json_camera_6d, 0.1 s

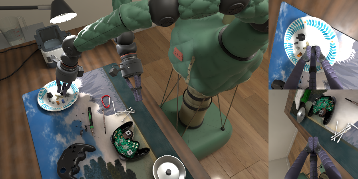R 18 34 852, 24 97 -6, -94 25 25, 2. L -309 3 965, -37 65 66, 13 -67 73, 15. Camera 1520, 0 -64 -77
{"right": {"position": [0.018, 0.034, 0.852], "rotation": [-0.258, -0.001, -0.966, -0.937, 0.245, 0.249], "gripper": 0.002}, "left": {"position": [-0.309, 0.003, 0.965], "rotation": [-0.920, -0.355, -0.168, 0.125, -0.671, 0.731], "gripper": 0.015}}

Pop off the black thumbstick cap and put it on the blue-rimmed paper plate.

{"right": {"position": [0.018, 0.034, 0.853], "rotation": [-0.258, -0.001, -0.966, -0.937, 0.245, 0.250], "gripper": 0.000}, "left": {"position": [-0.310, 0.006, 0.968], "rotation": [-0.919, -0.355, -0.169, 0.125, -0.671, 0.731], "gripper": 0.031}}
